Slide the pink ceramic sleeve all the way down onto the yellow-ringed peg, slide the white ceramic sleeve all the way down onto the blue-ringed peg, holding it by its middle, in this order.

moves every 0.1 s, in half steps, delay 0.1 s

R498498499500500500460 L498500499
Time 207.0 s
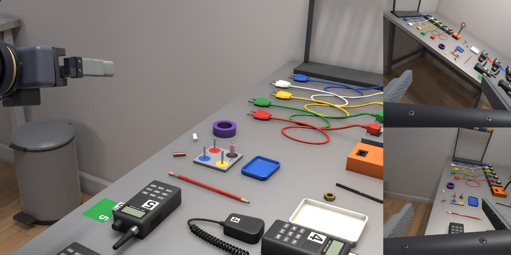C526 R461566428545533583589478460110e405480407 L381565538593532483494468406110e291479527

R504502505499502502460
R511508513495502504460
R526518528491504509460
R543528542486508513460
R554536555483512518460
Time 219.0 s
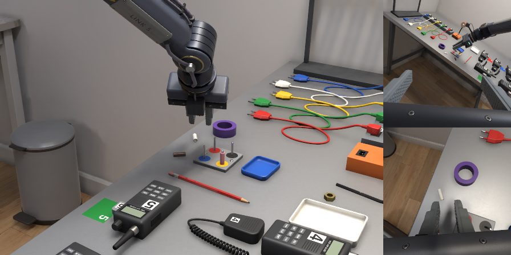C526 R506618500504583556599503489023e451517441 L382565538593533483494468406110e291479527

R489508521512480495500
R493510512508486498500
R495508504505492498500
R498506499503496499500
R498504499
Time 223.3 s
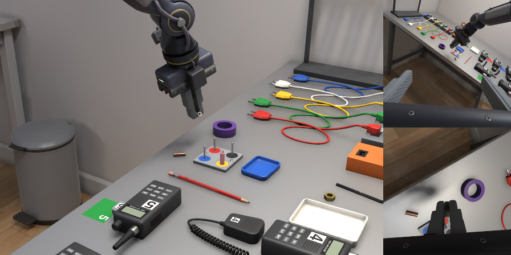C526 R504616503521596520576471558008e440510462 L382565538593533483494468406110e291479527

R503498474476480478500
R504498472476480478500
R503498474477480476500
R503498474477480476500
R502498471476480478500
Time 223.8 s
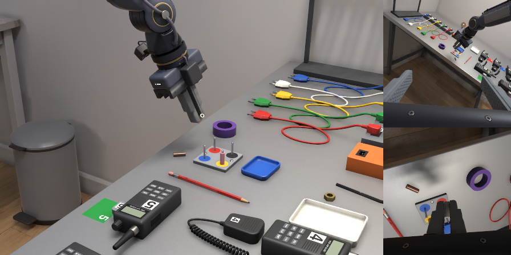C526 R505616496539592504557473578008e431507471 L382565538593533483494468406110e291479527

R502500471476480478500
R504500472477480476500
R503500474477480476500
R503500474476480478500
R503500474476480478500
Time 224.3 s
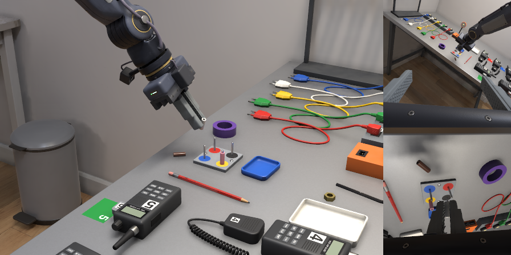C526 R506616489558582494535482592008e421510485 L382565538593533483494468406110e291479527

R503502474476482478500
R501504478479484480500
R502508483485486482500
R502510488489490487500
R499510493492494493500
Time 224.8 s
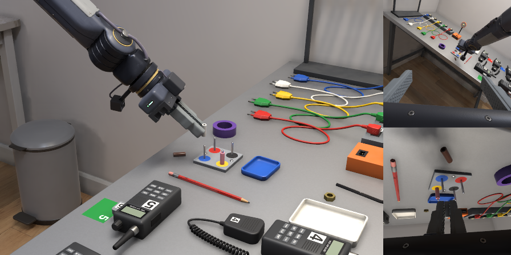C526 R507618484573568490517496598008e408524500 L381565538593533483494468406110e291479527

R499510497496496495500
R498508499
R498504499498498499500
hold
R501500498500500500500
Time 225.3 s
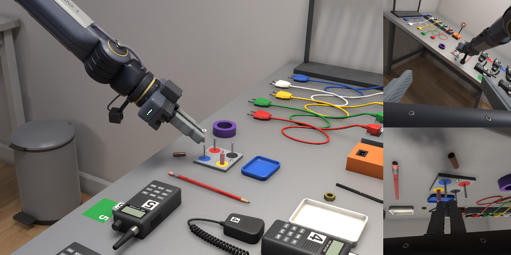C526 R507620483576564490513500599008e405531504 L381565538593532483494468406110e291479527

hold
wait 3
R499500497
R499502497
R499506497499500502500
R499508497
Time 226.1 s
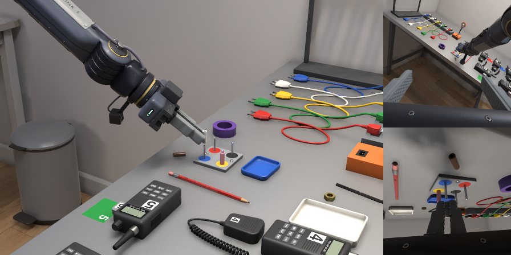C526 R507620483576564490513500599008e406532504 L381565538593532483494468406110e291479527

R499510497
R499510497
R498510499
R498510499
R498510499
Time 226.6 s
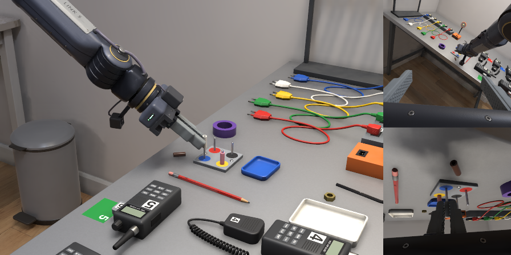C526 R507623483576565490513500599008e406534505 L381565538593532483494468406110e291479527

R499510497
R499510497
R498510499
R498510499
R498510499
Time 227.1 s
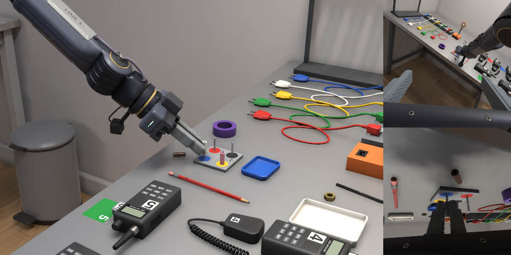C526 R507626483576565490513500599008e407537506 L381565538593532483494468406110e291479527

R498508499
R498508499
R499508497
hold
hold
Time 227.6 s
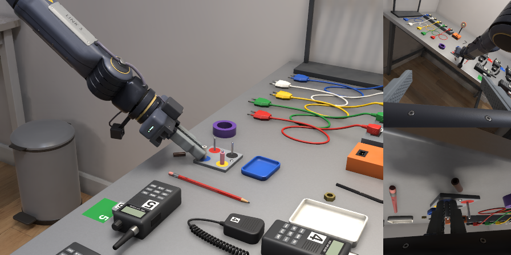C526 R507629483575565490513500599008e407539506 L381565538593532483494468406110e291479527

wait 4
R499500497
hold
hold
R499500497500500500510
R499500497500500500508
hold
hold
R498494504
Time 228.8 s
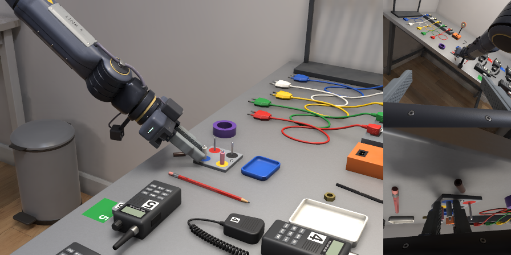C526 R507629482576565490513500599018e407540506 L381565538593532483494468406110e291479527

R494482503
R487464502502500501540
R481450501502500501540
R474434502502500505540
R470422502501500514539
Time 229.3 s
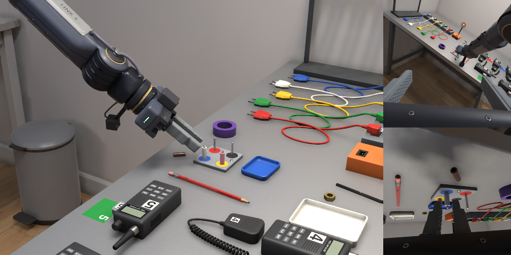C526 R505622483575565490513500599021e404532505 L381565538593532483494468406110e291479527

R471420503503500520500
R475430500503500520500
R480448498501500514500
R487462500501500510500
R493478501
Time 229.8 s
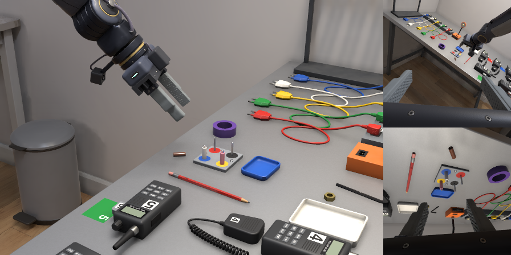C526 R498604483565575492513500599060e406503488 L381565538593532483494468406110e291479527

hold
hold
hold
hold
hold
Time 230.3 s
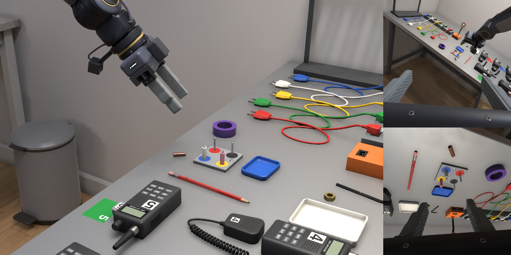C526 R497602484564577492513500599060e406500484 L382565538593533483494468406110e291479527

hold
hold
hold
hold
hold
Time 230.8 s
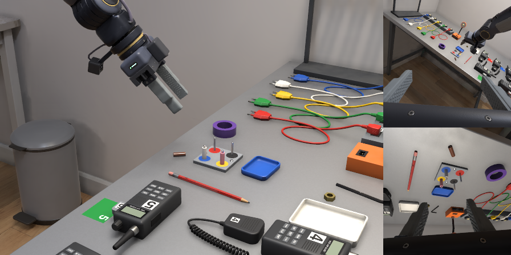C526 R497602484564577492513500599060e406500484 L381565538593532483494468406110e291479527

R498498499
done
